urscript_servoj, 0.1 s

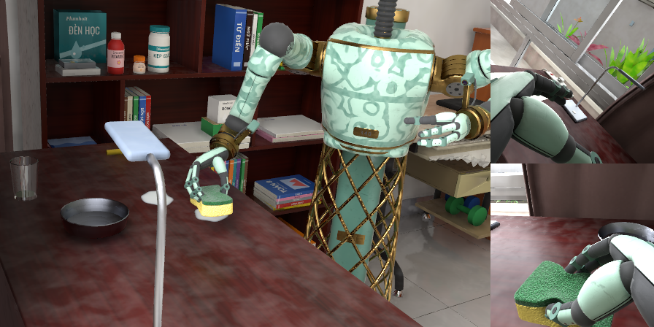R joints 112 3 -23 119 -13 68 82, 453 -278 85, 61 42 -67, 59 -81 4, 37, tips 13 14 105, 18 63 105, 3 65 106. L joints 144 49 13 130 126 -38 -114, 435 97 280, 26 -96 -15, -97 -26 2, 81, tips 13 10 103, 18 -89 104, 3 -89 105. Torso joints 653. Camera 1553 39 567, -92 -21 -34, -25 96 9
servoj([1.9470, 0.0533, -0.4051, 2.0740, -0.2218, 1.1857, 1.4293]) # right
rq_move(138) # right
set_thumb([0.013, 0.014, 0.105]) # right
set_index([0.018, 0.063, 0.105]) # right
set_middle([0.003, 0.065, 0.106]) # right
servoj([2.5090, 0.8541, 0.2233, 2.2619, 2.2040, -0.6682, -1.9832]) # left
rq_move(0) # left
set_thumb([0.013, 0.010, 0.103]) # left
set_index([0.018, -0.089, 0.104]) # left
set_middle([0.003, -0.089, 0.105]) # left
set_torso([0.653])

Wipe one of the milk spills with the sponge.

servoj([1.9321, 0.1676, -0.4765, 2.0949, -0.2117, 1.2106, 1.4551]) # right
rq_move(188) # right
set_thumb([0.013, 0.023, 0.104]) # right
set_index([0.018, 0.059, 0.105]) # right
set_middle([0.004, 0.061, 0.105]) # right
servoj([2.5080, 0.8525, 0.2242, 2.2611, 2.2058, -0.6688, -1.9835]) # left
